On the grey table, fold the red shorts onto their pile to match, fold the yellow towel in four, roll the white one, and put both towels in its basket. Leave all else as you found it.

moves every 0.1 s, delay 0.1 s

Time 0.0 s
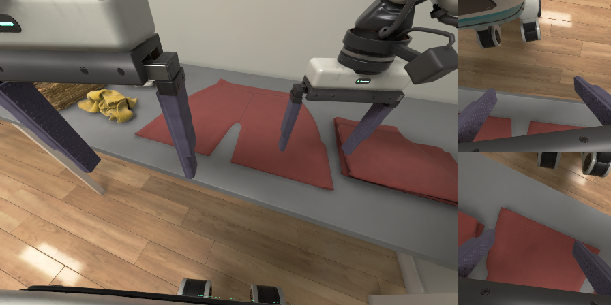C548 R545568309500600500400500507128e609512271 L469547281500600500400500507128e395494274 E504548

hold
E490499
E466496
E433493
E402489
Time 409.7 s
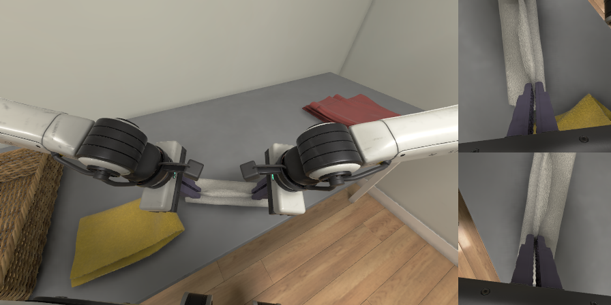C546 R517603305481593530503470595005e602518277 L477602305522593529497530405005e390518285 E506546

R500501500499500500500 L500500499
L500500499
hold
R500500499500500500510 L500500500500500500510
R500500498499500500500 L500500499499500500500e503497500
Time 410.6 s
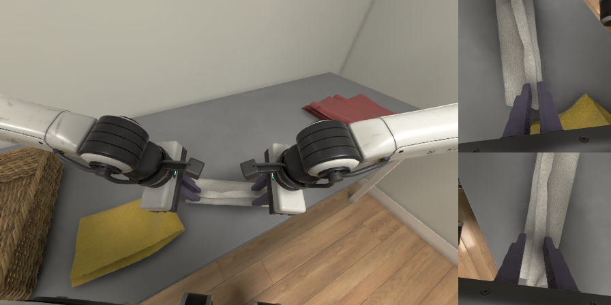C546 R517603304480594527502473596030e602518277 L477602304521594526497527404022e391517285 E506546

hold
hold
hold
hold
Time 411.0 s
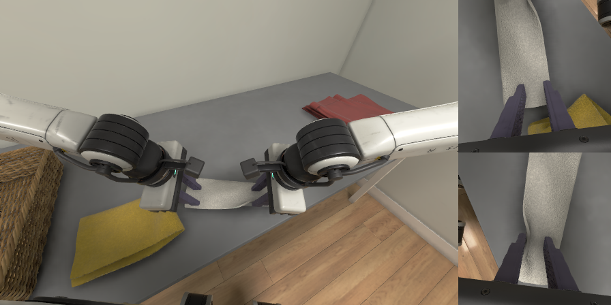C546 R517603304480594526503474596030e602518277 L477602304521594525497526404030e391517285 E506546

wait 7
R500498497498500501510 L500499498498500500510
R501496495496500501528 L501497496496500500528
R501495494494500501500 L501494496494500500500
R501494494491500500540e501495498 L501494496491500500540
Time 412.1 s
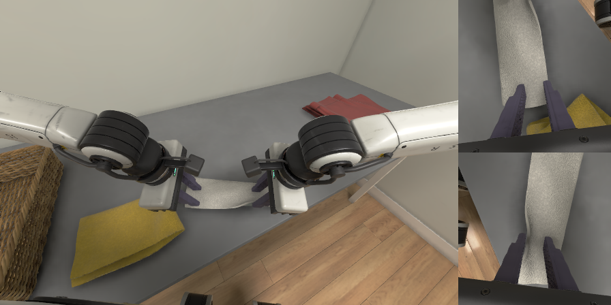C546 R517602302479595523503477597030e603518277 L477602303521595522497524403032e390517285 E506546

R502492497489500500527 L501493499488500501523
R503491501487500500517 L502492503487500501515
R504493504487500501500 L503493509487500500500
R503494507488500501504 L504495513488500500504
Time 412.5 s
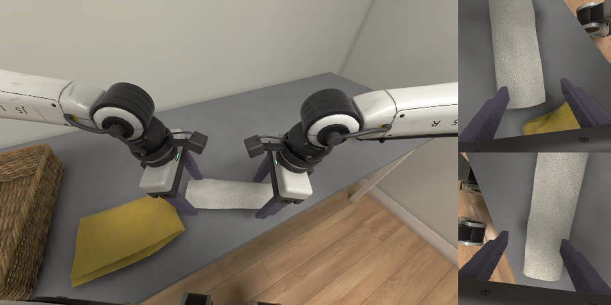C546 R518599301479598508503493600086e603517276 L478598303521598506497507400087e392516286 E506546

R503495509490500500500 L504497513491500500500
R503497509492500500500 L503497513493500500500
R502497509495500500500 L502498512494500500500
R501498508496500500500 L502499510496500500500
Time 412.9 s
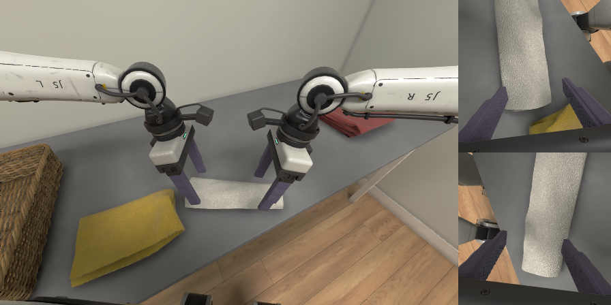C546 R520597305478597492503509600090e601520278 L479596309521597491497491400091e396518289 E506546

R501499506497500500500 L501500508497500500500
R501499504498500500500 L500500505
L500500503
L500500501500500501500
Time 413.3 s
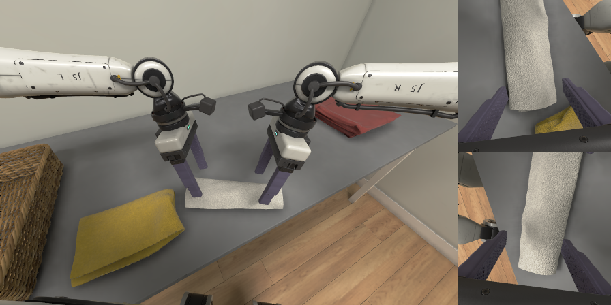C546 R520596307478597487503514599090e600521280 L480596312521597486497486401091e398519291 E506546

hold
hold
E508500
E530500
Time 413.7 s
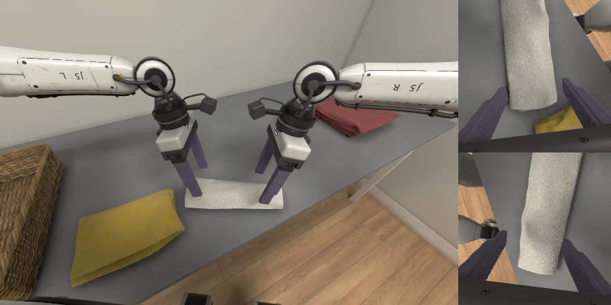C546 R520596308478597487503514599090e600521280 L480596313520597485497486401091e399519292 E506546

E563500
E595500
E619500
E630500
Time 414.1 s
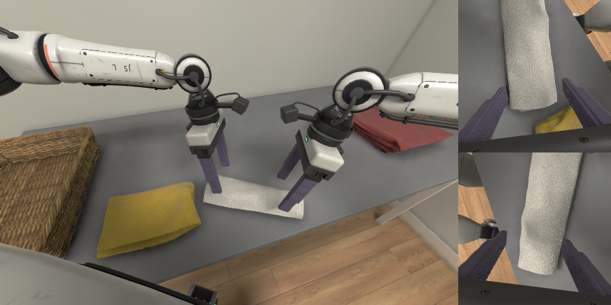C546 R537596301476597492525514596090e609521256 L499596315516597482475486404091e416519312 E518546

E625500
E605500
E572500
hold
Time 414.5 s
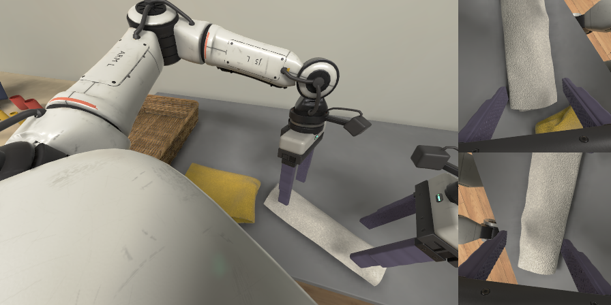C546 R570596270475597506571514569090e608521195 L545596302504597476429486431091e472519343 E550546

hold
hold
hold
hold
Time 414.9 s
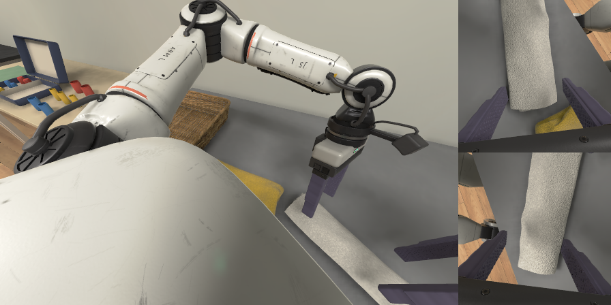C546 R575596260476597509579514559090e603521181 L554596295501597476421486441091e488519346 E557546

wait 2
E492500
E471500
E439500
E407500
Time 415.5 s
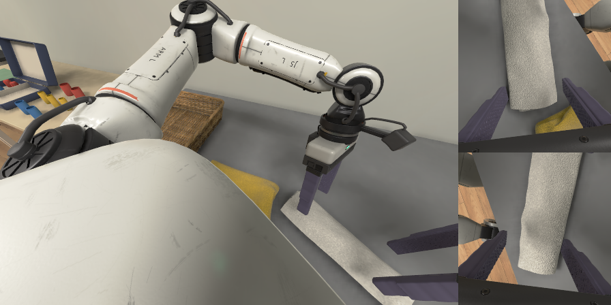C546 R573596266476597507575514564090e606521188 L549596299503597476425486436091e479519345 E553546

E381500
E367500
E366500
E380500
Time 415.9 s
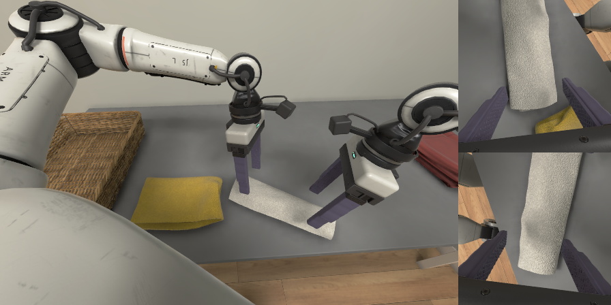C546 R539596300476597493527514595090e609521254 L501596315516597481473486405091e417519314 E520546

E406500
E441500
hold
hold
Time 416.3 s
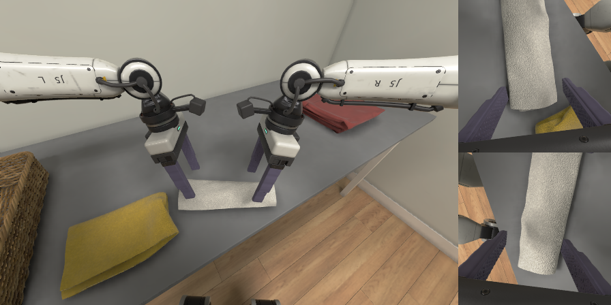C546 R514596309479597485495514599090e595521287 L473596311521597487504486401091e394519284 E501546

hold
hold
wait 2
R500503502501500500500 L501502501501500500500
R501505504503500500495 L501505503503500500500
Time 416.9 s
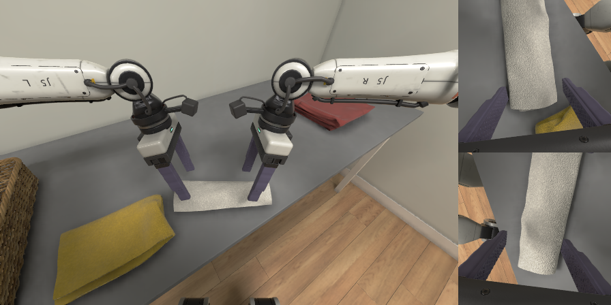C546 R512596309480597485493514599090e594521289 L472596310521597488507486401091e393519282 E500546

R501508506504500500500 L502508504504500500500e499498499
R501510506504500500492 L502510504505499500500
R501513506505500500500 L502512504505500500500
R502515506505500500500 L502514504505500500500
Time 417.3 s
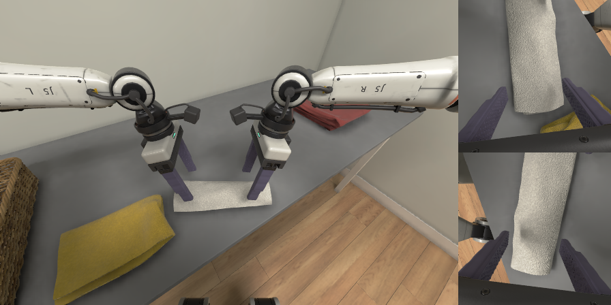C546 R513600312480597491493508599082e595522289 L472600312521598494507493401091e393519282 E500546

R501516504504500500500 L501515503504500500500
R500516501503500500500 L501516501503500500500
R500515500503500500500 L500515500502500500500
R500514500e501501500 L500513499
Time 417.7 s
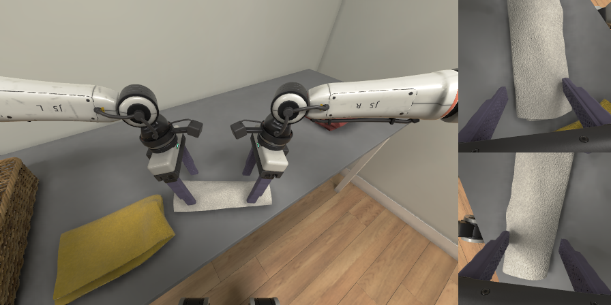C546 R513607313480598497493502600082e595524289 L473607313521598500507498400091e393521283 E500546

R500512500 L500512500501500500500
R500509500501500500500 L500511500
R500507500 L500508500
R500505500 L500504500
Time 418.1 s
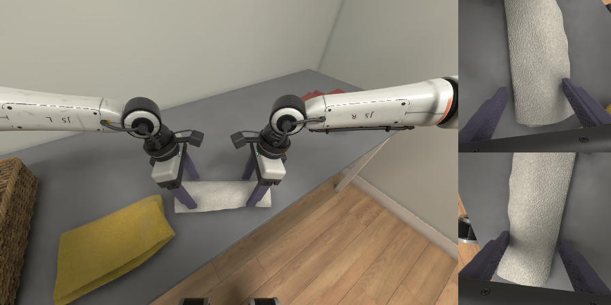C546 R513612313480598498493500600082e595526290 L473612313521598501507499400091e393524283 E500546

R500503500 L500502500
hold
hold
L500498500501500500500
L500495500
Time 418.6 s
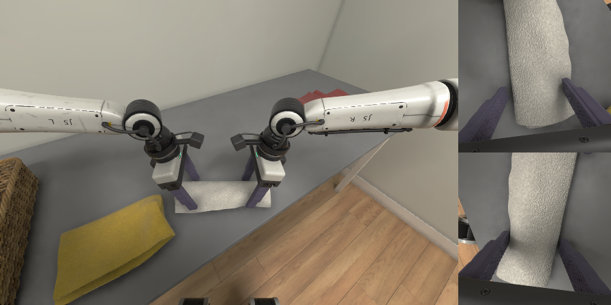C546 R513613313480598498493500600082e595526290 L473613313521598501507499400091e393524284 E500546

L500492500
L500490500
L500489500
L500490499500500500515
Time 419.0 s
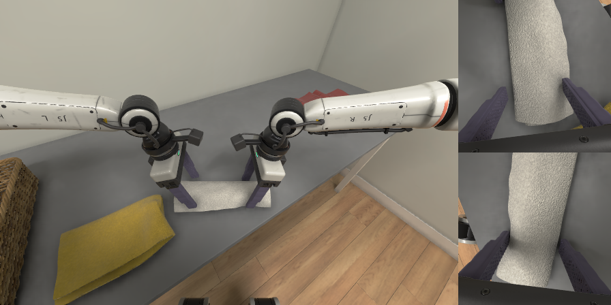C546 R513613313480598498493500600082e595526290 L473610313521598502507500400091e393523283 E500546

L500494496e498494497
L500498493500500500521e500495498
L500501493
L500502496
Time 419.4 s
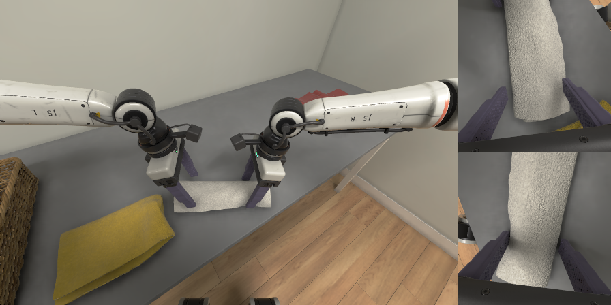C546 R513613313480598498493500600082e595526290 L473607311521598502507500400099e392520282 E500546

L500501498
hold
hold
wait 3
L500502500
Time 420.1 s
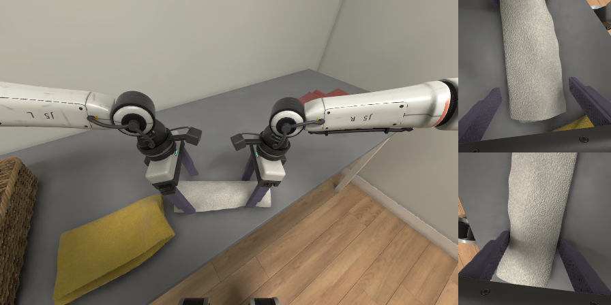C546 R513613313480598498493500600082e595526290 L473607310521598502507500400112e392520281 E500546

L500505500
L500508500
L500509501
L501509501
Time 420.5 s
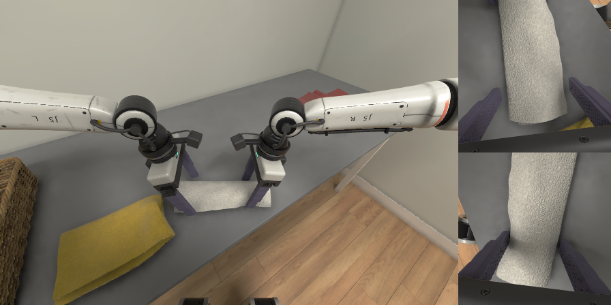C546 R513613313480598498493500600082e595526290 L473610310521598502507500400112e392521282 E500546

L501508500
L500506500
L500505500
hold
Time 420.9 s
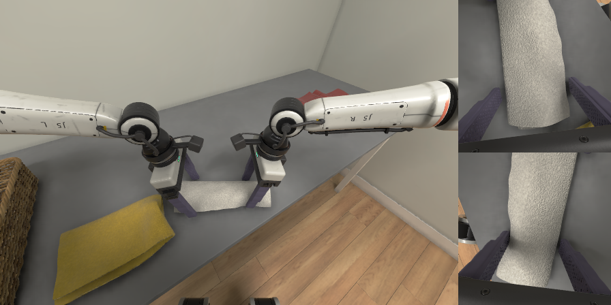C546 R513613313480598498493500600082e595526290 L473613310521598502507500400112e393523283 E500546

hold
hold
R500500499500500500493 L500499500500500501484
R501500498500501500482 L499499500500500501463
R501500498
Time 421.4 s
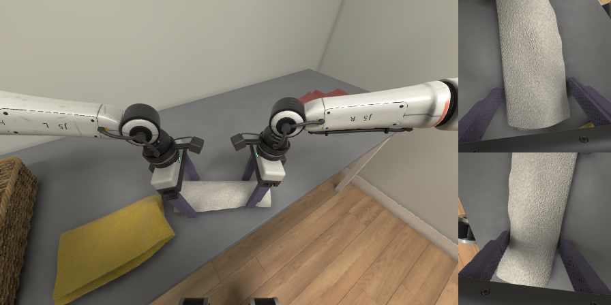C546 R513613313480598498493500600082e595526290 L473613310520598502507500400112e393523283 E500546

R500500499500500501473 L500499500500500500460
R500499499 L500498500500500500460
R500499499500500500490 L500497500500500500490
R500498500500500500490 L500498500500500500490
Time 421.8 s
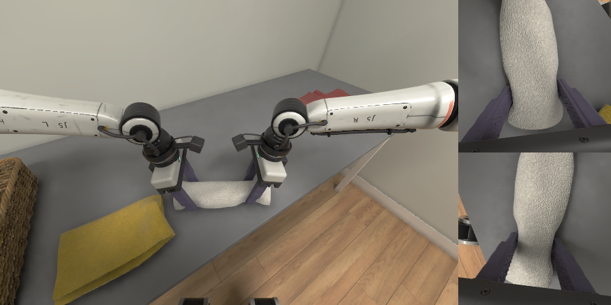C546 R513612312479598499494500600047e596526289 L473612310520598502507500400067e393523283 E500546

R500498500500500500495 L500498500500500500490
R500498500 L500498500500500500490
R500498500500500500496 L500498500
R500497500 L500498500500500500490
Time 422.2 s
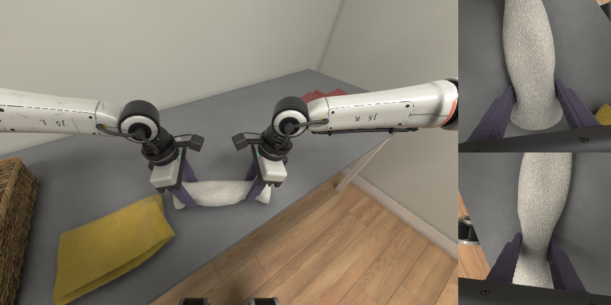C546 R513612312479598499494500600041e596526289 L473611310520598502507500400058e393522283 E500546

R500497500500500500495 L500498500500500500490
R500498500 L500498499499500500490
R500498500500500500493 L500498500499500500490
R500497500 L500498500500500500490
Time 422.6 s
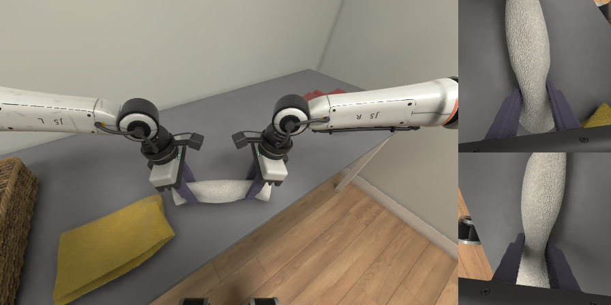C546 R513611312479598499494500600033e596525289 L473610310520598501507500400038e393522283 E500546

R500497500500500500490 L500498500500500500490
R500498500 L500498500500500500490
R500498501 L500498501
L500499500500500500497
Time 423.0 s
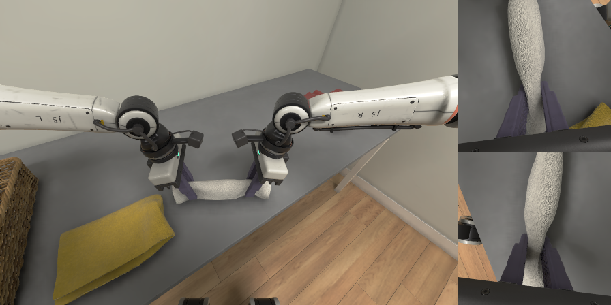C546 R513610312479598499494500600021e596525289 L473609310521598501507500400020e393522282 E500546

R500499500500500500496
hold
hold
R500494501 L499494501
R500488502501499500500 L499487502501500501500
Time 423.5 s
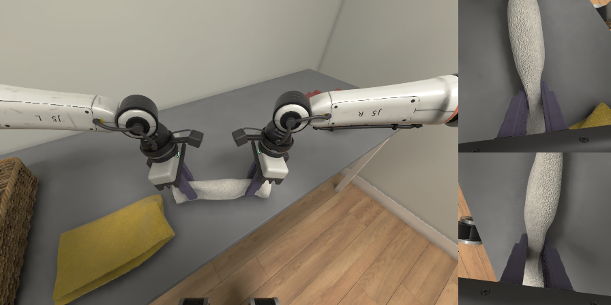C546 R513609312479598498494500600021e596525289 L473609310521598501507500400020e392522282 E500546

R500482502 L499481502
R500477502501500499500 L499477502501501500500
R499471504502500499500 L499472504502500500500e497486493
R499468504 L498469504502500500500e499484493
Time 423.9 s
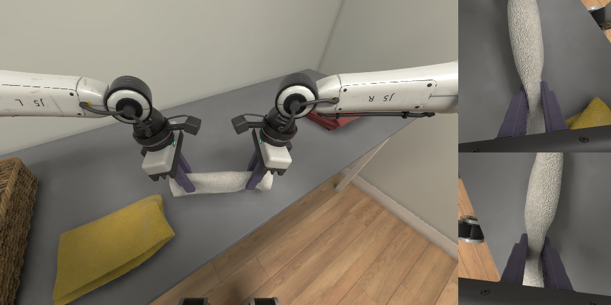C546 R513600313479598500494498600021e596521288 L473600311520598503506502400020e392518281 E500546

R499467504502499500500 L499467504502500500500
R499468504502499500500 L499468504502500501500
R499469504502500500500 L499470504502500501500
R499472503502500500500 L499472504
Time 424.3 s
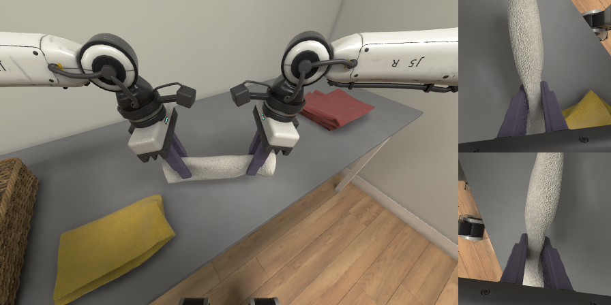C546 R512585315479598503493496600021e596515286 L472585313520598506506505400020e391512278 E500546

R499476502e498488496 L499475503501500500500
R500479503501500500500e498488496 L499479502
R500484502501500500500 L500485502501500500500
R500489501 L500490502
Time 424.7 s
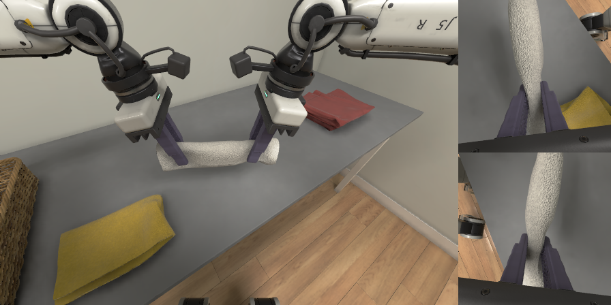C546 R512575316479598505493494600021e596510284 L472575314520598508507506400020e391508276 E500546

R500495501 L499495501
R500499501501500500500
L500500500501500500500
hold
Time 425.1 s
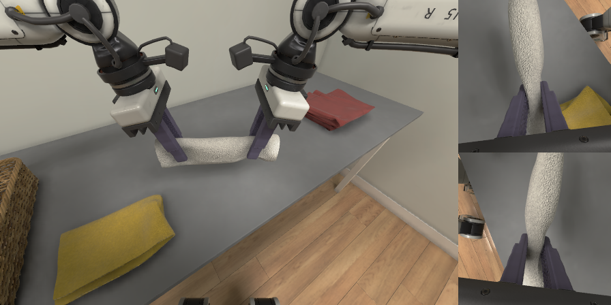C546 R512573317479598505493493600021e595509284 L472573314520598508507507400020e391508275 E500546

hold
hold
B500500503
B500500507
B500500513
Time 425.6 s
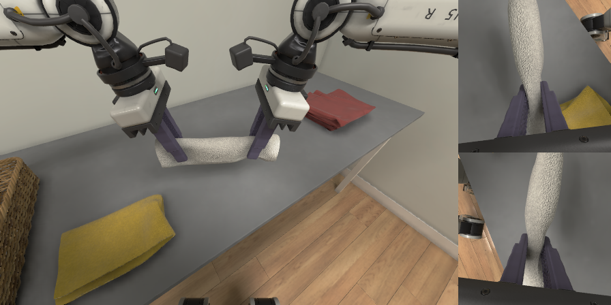C546 R512573317479598505493493600021e596509284 L472573314520598508507507400020e391508275 E500546

B500500518
B500500523
B500500528
B500500533
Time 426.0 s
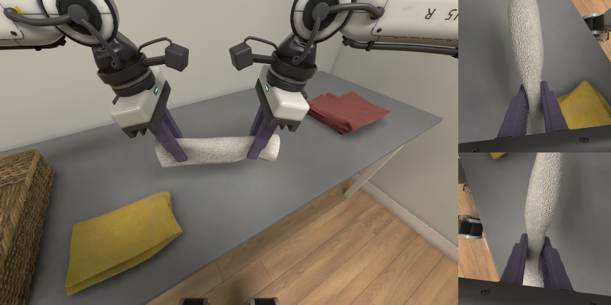C546 R512573317479598505493493600021e596509283 L472573314520598508506507400020e392508276 E500546

R499499500 L499500500 B500500538
B500500543
B500500547
R500500500500498500500 B500500551
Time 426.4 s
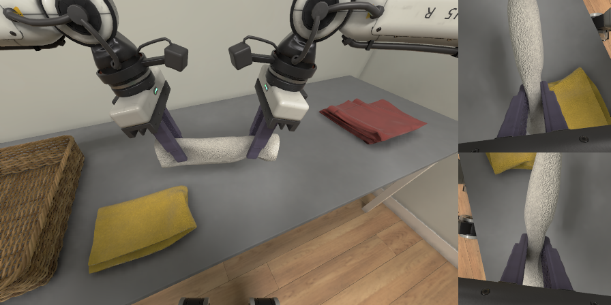C546 R512573317479598506494493600021e597509282 L472573314520598508506507400020e392508277 E500546

B500500555
B500500560
B500500563
L499499500 B500500566
